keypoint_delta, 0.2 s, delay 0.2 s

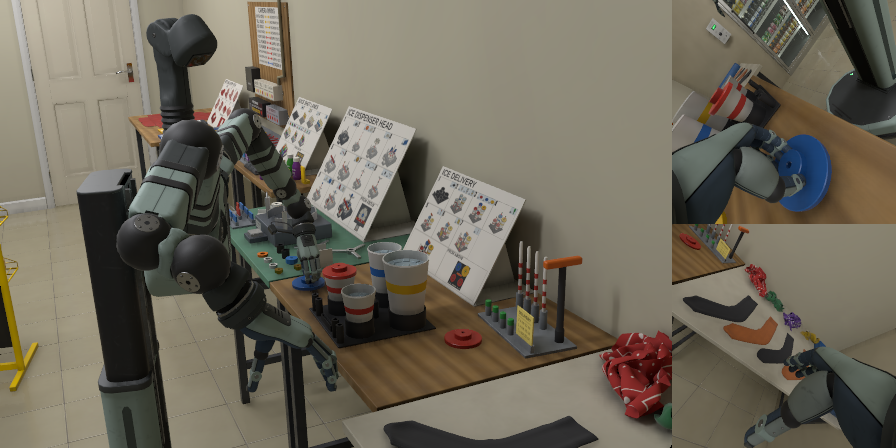R -83 488 857, 0 100 0, 99 0 13, 81, tips 13 -10 103, 18 89 104, 3 90 105, -11 90 102. L -119 783 1943, 0 100 0, -29 0 96, 29, tips 13 -20 104, 18 -61 105, 3 -62 105, -10 -56 102. Base. Camera 813, -2 31 95, 100 5 0

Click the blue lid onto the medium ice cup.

R500500499500500501500500501 L527419481503500486494500514t502473490i499519495m501511497r500500500 B500500500
